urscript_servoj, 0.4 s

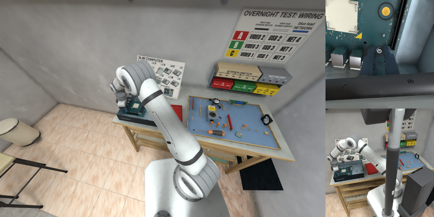R joints -35 47 84 0 49 130, 572 354 883, -1 -1 -100, -100 9 1, 14. Torso joints 505. Base. Camera 0 141 1536, 64 -8 -76, -12 -99 0
servoj([-0.6056, 0.8290, 1.4591, -0.0022, 0.8632, 2.2636])
rq_move(223)
set_torso([0.505])
set_base([0.000, 0.000, 0.0000])

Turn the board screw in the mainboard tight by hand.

servoj([-0.6051, 0.8363, 1.4598, -0.0022, 0.8554, 2.2719])
rq_move(255)
set_base([0.000, 0.000, -0.0001])
